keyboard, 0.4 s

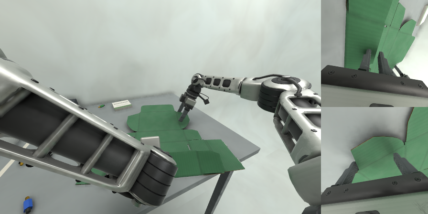R 114 314 529, -37 93 0, -10 -4 -99, 95. L -32 305 247, -10 70 70, -9 -71 70, 20. Base. Head -25 27. Camera 358, 0 45 89, 100 0 0

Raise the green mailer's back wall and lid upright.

R> a4 r31 s10 i1 e10 j6 x24
